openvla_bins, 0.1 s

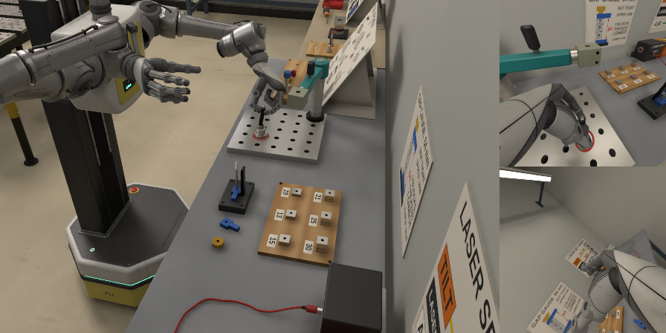R -134 -202 995, 99 9 -7, -11 53 -84, 104, tips 9 -10 133, 25 112 135, 7 113 135, -11 113 131. L 39 -159 1333, -29 94 17, -93 -31 17, 0, tips 18 -39 122, 20 -61 123, 7 -49 68, -11 -46 61. Base. Camera 1621, 0 -80 -60

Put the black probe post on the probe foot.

128 128 128 128 128 128 255 128 128 128 128 128 128 128 128 128 128 128 128 128 129 129 128 128 128 0 128 128 128 128 128 128 128 128 128 128 128 128 128 128 128
